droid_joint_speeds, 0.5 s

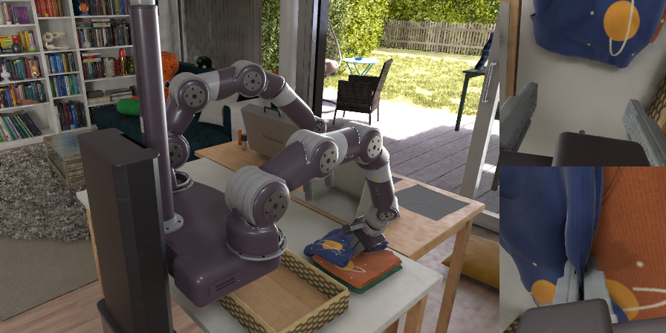R joints 1 69 11 73 51 34 -37, 543 -102 860, 7 44 -90, -14 -89 -44, 9. L joints -17 26 42 65 0 37 -71, 529 48 1022, 16 -5 -99, -99 -5 -15, 92. Torso joints 814. Base. Camera -412 -752 1602, 58 72 -38, 78 -63 0

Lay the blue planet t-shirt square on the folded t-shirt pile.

[0.02, -0.08, 0.02, 0.06, 0.02, 0.03, -0.03, 0.95, 0.00, -0.01, 0.00, 0.00, 0.00, 0.00, 0.00, 0.03, 0.000, 0.000, 0.000, 0.000]
